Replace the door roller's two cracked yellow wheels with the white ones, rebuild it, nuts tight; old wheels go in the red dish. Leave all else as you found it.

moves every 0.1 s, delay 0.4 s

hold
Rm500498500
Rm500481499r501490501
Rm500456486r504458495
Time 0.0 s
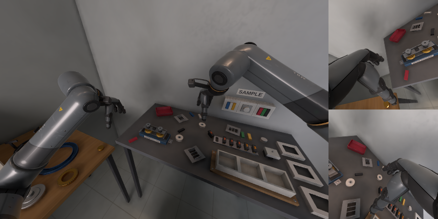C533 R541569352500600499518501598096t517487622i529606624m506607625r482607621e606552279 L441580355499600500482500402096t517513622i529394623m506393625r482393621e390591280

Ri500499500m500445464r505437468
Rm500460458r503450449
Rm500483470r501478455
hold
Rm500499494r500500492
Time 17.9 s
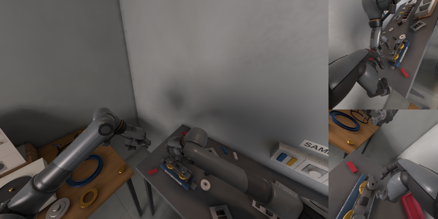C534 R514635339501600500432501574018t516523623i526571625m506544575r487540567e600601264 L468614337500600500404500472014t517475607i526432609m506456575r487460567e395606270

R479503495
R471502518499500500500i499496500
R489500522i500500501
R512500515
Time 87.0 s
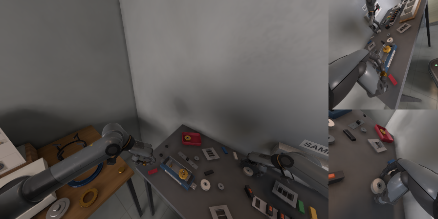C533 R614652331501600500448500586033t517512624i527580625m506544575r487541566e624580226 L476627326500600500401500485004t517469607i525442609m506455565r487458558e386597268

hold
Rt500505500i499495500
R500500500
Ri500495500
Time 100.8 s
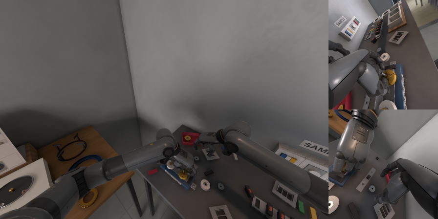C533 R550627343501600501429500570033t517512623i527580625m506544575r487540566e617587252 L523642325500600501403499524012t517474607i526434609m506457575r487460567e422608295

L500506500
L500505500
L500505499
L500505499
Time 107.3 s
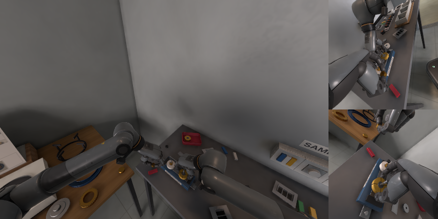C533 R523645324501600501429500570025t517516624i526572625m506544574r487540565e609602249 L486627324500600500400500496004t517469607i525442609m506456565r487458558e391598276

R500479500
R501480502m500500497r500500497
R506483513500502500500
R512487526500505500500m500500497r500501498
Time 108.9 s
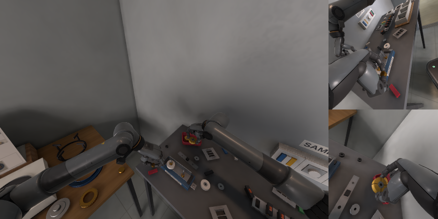C533 R544629368501600500449500586024t516518623i526572625m506545563r486542556e603593269 L486627324499600500400500496004t518469607i525442609m506456565r487458558e391598276

R509531517501505499500
R503526506
R501515500501501500500
hold
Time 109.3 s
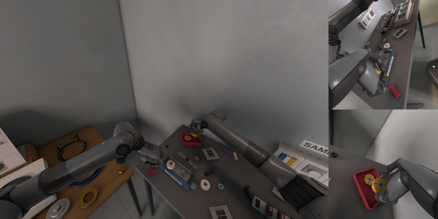C533 R553637387501600500459500591024t516518623i526572625m506545563r486542556e592591280 L486627324499600500400499496004t518469607i525442609m506456565r487458558e391598276

hold
hold
hold
R501502500
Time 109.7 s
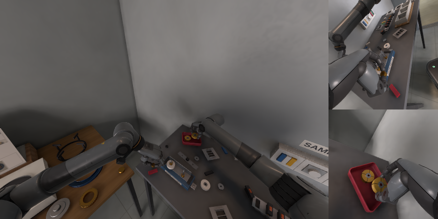C533 R554644388501600500462500592024t516518623i526572625m506545563r486542556e590593281 L486627324500600500400500496004t518469607i525442609m506456565r487458558e391598276

R502504500
R502505500
R501505500
R500506500
R500506500
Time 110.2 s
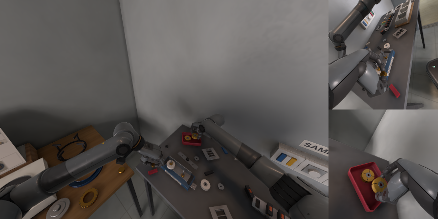C533 R554645388501600501462500592024t516518623i526572625m506545563r486542556e590593280 L486627324500600500400500496004t518469607i525442609m506456565r487458558e391598276

R500505500
R500505500
R500505500
R500506500
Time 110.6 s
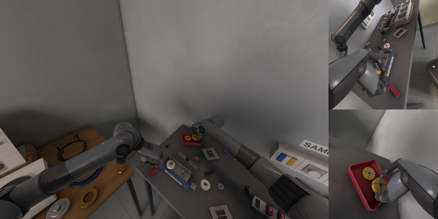C533 R555648388501600501461500592024t516518623i526572625m506545563r486542556e589594280 L486627324500600500400500496004t518469607i525442609m506456565r487458558e391598276

R500506500
R500505500
R500505500
R500506499
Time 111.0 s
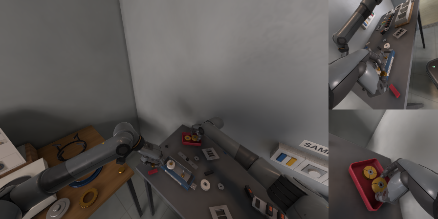C533 R555650389501600501462500592024t516518623i526572625m506545563r486542556e589595280 L486627324500600500400500496004t518469607i525442609m506456565r487458558e391598276

R500506499
R500505500
R500500500
hold
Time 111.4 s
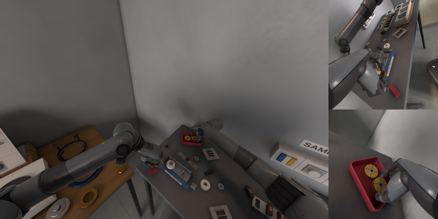C533 R555653389501600501462500592024t516518623i526572625m506545563r486542556e588595280 L486627324500600500400500496004t518469607i525442609m506456565r487458558e391598276

hold
Lt500497500
hold
R500500500
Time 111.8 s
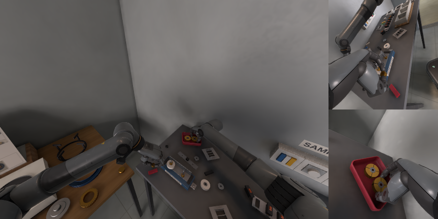C533 R555653389501600501462500592024t516518623i526572625m506545563r486542556e587596281 L486627324500600500400500496004t518469607i525442609m506456565r487458558e391598276

Rt501508499i499492498
Rt501503500i500497500
R500499500t500499500i500501500
R500498500t500499500i500501500
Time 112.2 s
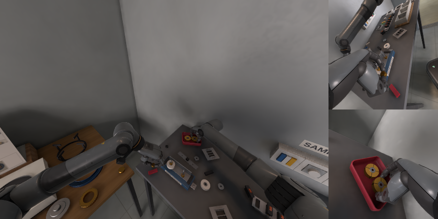C533 R555653389501600501462500592024t516517623i526572625m506545563r486542556e587596280 L486627324500600500400500496004t517469608i525442609m506456565r487458558e391598276

R500497500t500498500i500502500
R500493500t500498500i500502500
R500488500t500495500i500506500m500500502r500499502
R500484500t500497500m500499506r500499505
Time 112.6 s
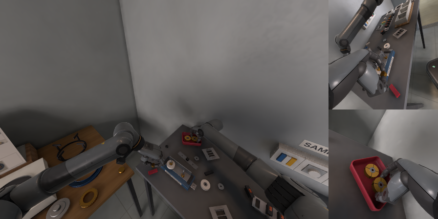C533 R555653388501600501462500592026t516516624i526573625m506545563r486542556e587596280 L486627324500600500400500496004t517469608i525442609m506456565r487458558e391598276

R500481499m500498507r500499505
R500473496500496500500t501500500m500499507r500499506
R500466491500492500500m500500505r500499505
R499465478500489500500m500501504r500499504
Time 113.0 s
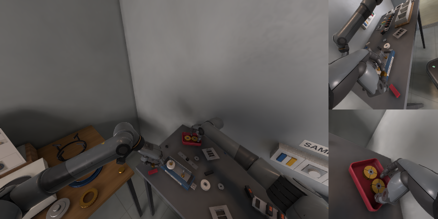C533 R555649388501600501462500592032t516513624i526578625m506545565r487542557e588595280 L486627324500600500400500496004t517469608i525442609m506456565r487458558e391598276

R498470463499488500500
R498480453499487500500r500500501
R497491449500487500500
R496498447499487500500e528499466
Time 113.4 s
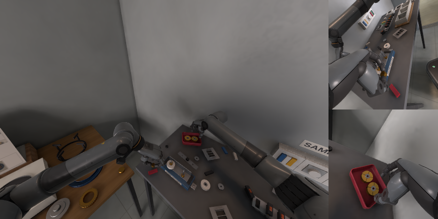C533 R554635384501600501452499588033t517512624i527580625m506543574r487540565e595591278 L486627324500600500400500496004t517469608i525442609m506456565r487458558e391598275

R496500447499487500500
R497501447499487500500
R497501446499487500500
R497502446499487500500
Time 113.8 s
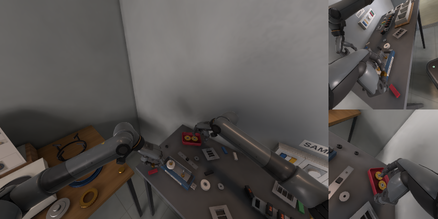C533 R553629363501600502436499577033t517512624i527580625m506544575r487540566e608591264 L486627324500600500400500496004t517469608i525442609m506456565r487458558e391598276

R497504447499487501500
R496510448498487501500
R497519452498487500500
R498531463499487500500
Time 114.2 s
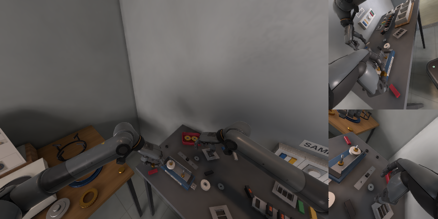C533 R552629343501600502424499566033t517512624i527580625m506544575r487540566e615590253 L486627324500600500400500496004t517469608i525442609m506456565r487458558e391598276

R498539474499488500500
R499536485499493500500
R500528494500497500500
R500516498
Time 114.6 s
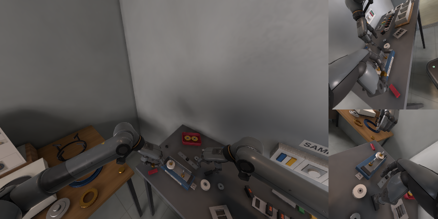C533 R550637320501600502412500548033t517512624i527580625m506544575r487540566e622587236 L486627324500600500400500496004t517469608i525442609m506456565r487458558e391598276

hold
hold
hold
R500505500
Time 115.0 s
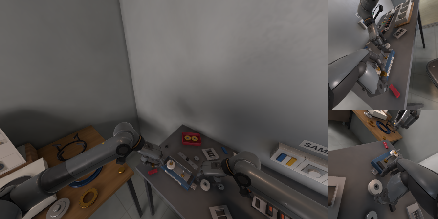C533 R550649315501600501409500541033t517512624i527580625m506544575r487540566e620590233 L486627324500600500400500496004t517469608i525442609m506456565r487458558e391598276

R500511499
R500511499
R500507499
R500504499
hold
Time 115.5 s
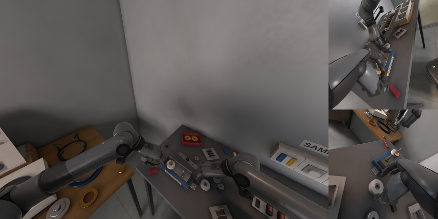C533 R550650316501600501409500541033t517512624i527580625m506544575r487540566e620591233 L486627324500600500400500496004t517469608i525442609m506456565r487458558e391598276

hold
Lt501496498i500503499
Rt500503500i500497500
Rt500505500i500495500
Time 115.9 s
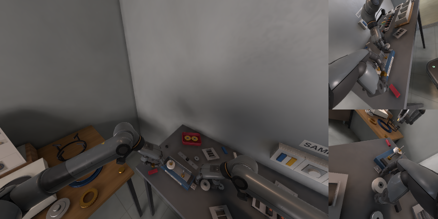C533 R550654315501600501409500541033t517512624i527580625m506544575r487540566e620592232 L486627324500600500400500496004t517469608i525442609m506456565r487458558e391598276

R500501500i500495500
Rt500504500i500494500
Rt500504500i500494500
R500500500t500500499i500498500
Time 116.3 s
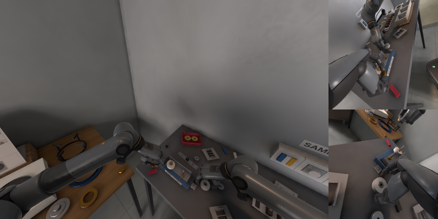C533 R550654315501600501409500541032t517513624i526579625m506544575r487540566e620592232 L486627324500600500400500496004t517469607i525442609m506456565r487458558e391598276

Rt500504500i499495499m500500499
Rt501509499i500491498m500500497r500500497
R500499500t501511499i499490498
R500496500m500500497r500500497
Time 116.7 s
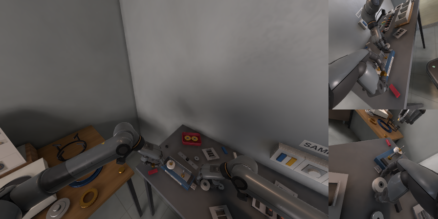C533 R550654315500600501409500541026t517516624i526574626m506544575r487540566e619593232 L486627324500600500400500496004t517469607i525442609m506456565r487458558e391598276

R500491500500501500500t501512498i499489497m500500497r500500497
R499479500500504500500m500500497r500500497
R497467500500507500500t502512499i499489498m500500497r500500497
R492459502500509500500
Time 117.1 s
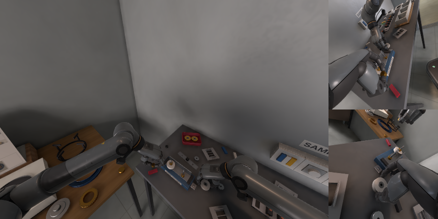C533 R550654315500600501409500541025t516517624i526573625m506544572r487540564e619593232 L486627324500600500400500496004t517469607i525442609m506456565r487458558e391598276

R485457505500511500500t503511499m500500497r500501497
R473466509500512500500
R462477513500512500500m500500497
R456489514500511501500r500501499
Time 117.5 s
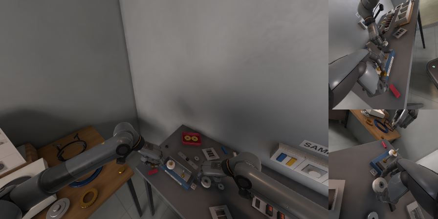C533 R549645315501600501411500546024t515518623i526572625m506544569r487540560e621589232 L486627324500600500400500496004t517469607i525442609m506456565r487458558e391598276

R457499514500510501500
R467506510500508500500
R479508506500505500500
R490505502
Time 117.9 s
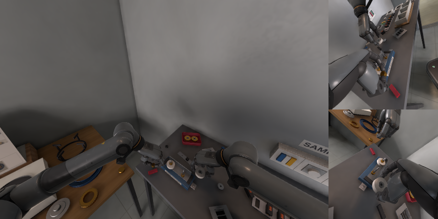C533 R538631319501600501421500561024t516518624i526573625m506544565r487541558e618592240 L486627324499600500400499496004t517469607i525442609m506456565r487458558e391598276

hold
R500500500
hold
hold
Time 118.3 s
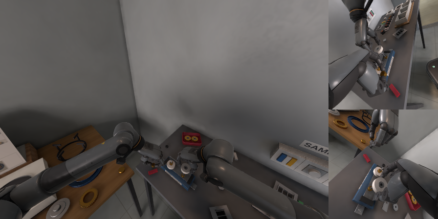C533 R524632324501600500428500570024t516518624i526573625m506544564r487542557e610601251 L486627324500600500400500496004t517469607i525442609m506456565r487458558e391598276

R500501500
R500502500
R500504500
R500505500
R500506500 Li500504498
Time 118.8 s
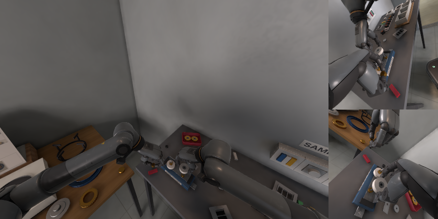C533 R523632324501600501429500570024t516518624i526573625m506544564r487542557e609601251 L486627324500600500400500496004t517469607i525442609m506456565r487458558e391598276

R500506500
R500506499
R500506500
R500506500t504511498m500501499r500501499
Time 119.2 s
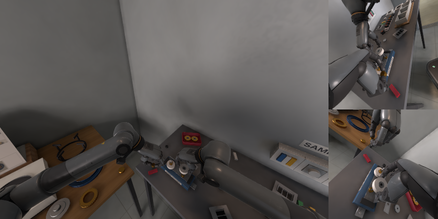C533 R523634324501600501429500570024t516518624i526573625m506544564r487542557e609602251 L486627324500600500400500496004t517469607i525442609m506456565r487458558e391598276

R500505500
R500505500
R500505500
R500506500
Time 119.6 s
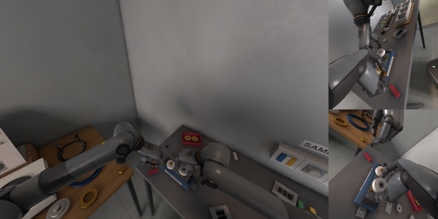C533 R523637324501600500429500570024t516518624i526573625m506544564r487542557e608603250 L486627324500600500400500496004t517469607i525442609m506456565r487458558e391598276

R500506500t501512498
R500506500
R500505500
R500505500
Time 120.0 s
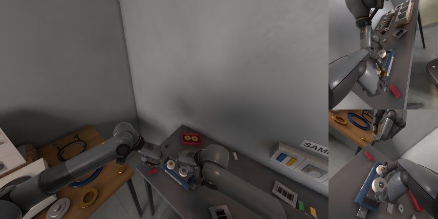C533 R523639324501600501429500570025t518517624i526573625m506545563r486543556e608603249 L486627324500600500400500496004t517469607i525442609m506456565r487458558e391598276

R500505500
R500506500
R500506500
R500506500
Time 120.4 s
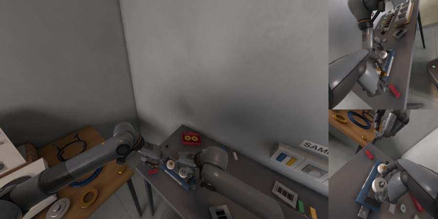C533 R523642324501600500429500570025t517518623i526573625m506545563r486543556e608604248 L486627324500600500400500496004t517469607i525442609m506456565r487458558e391598276

R500506500
R500505500
Lt501497500
hold
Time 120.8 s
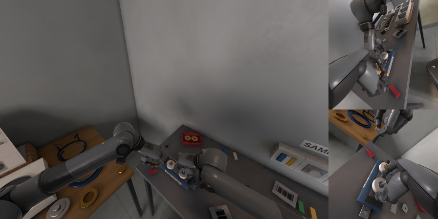C533 R523644324501600501429500570025t517518623i526573625m506545563r486543556e607605248 L486627324500600500400500496004t517469607i525442609m506456565r487458558e391598276

hold
Rt501507499i499492498
R500500500t500502500i500498500
Rt500499500i500501500
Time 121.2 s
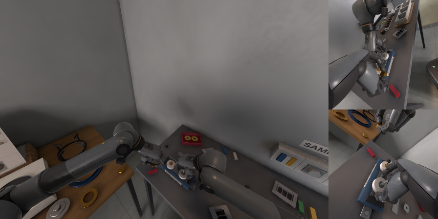C533 R523646324500600501429500570025t517518623i526573625m506545563r486543556e607605248 L486627324500600500400500496004t517469608i525442609m506456565r487458558e391598276

R500498500t500499500i500502500
R500489500t500498500i500502500
R500479500t500498500i500502500
R500474499t500496500i500506500m500499503r500499503
R502473501t500498500i500505500m500500506r500499505
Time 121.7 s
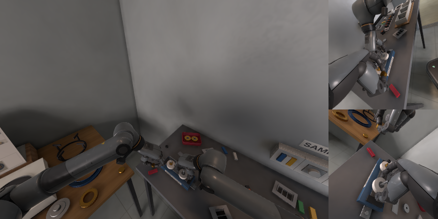C533 R523646324501600500429500570027t516516623i526574625m506545563r486543556e607605248 L486627324500600500400500496004t517469608i525442609m506456565r487458558e391598276

R510476511m500500506r500499505
R520481522m500500506r500499505 L502500500
R530489531m500499505r500499505 L510501500500502500500
R536496537m500499504r500499504 L520501501500504500500
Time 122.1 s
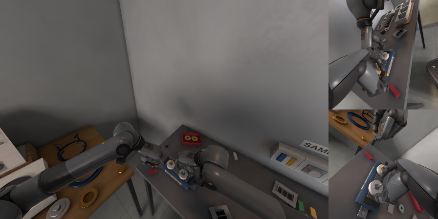C533 R523638324500600501429500570031t516514623i526577625m506545564r486543557e608603249 L486627324500600500400500496004t517469608i525442609m506456565r487458558e391598276

R537506539r500499503 L532501502500507500500
R535515537 L541502502500509500500
R528529529m500500501r500500501 L546504501500510500500
R520539520 L548504501501510500500
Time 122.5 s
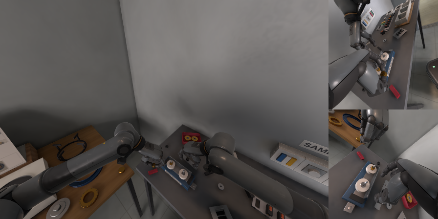C533 R533630334501600500429500570033t516513623i527580625m506544573r487541564e612596254 L489627324500600500400500498004t517469608i525442609m506456565r487458558e394599279

R511537510 L546507501501510500500
R504528504 L542510500500509499500
R500515500 L529513499500507499500
R500505499 L516515500501504499500
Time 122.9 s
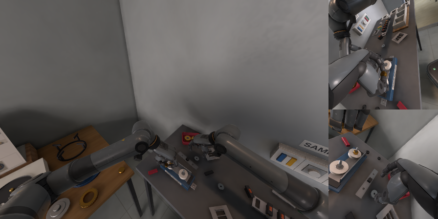C533 R546637347500600500429500570033t516513623i527580625m506543574r487540567e611595256 L504629325499600500400499510004t517469608i525442609m506456565r487458558e405602289

R499500499 L506510500
hold
L500500500500500500500
R500500500 L500499500
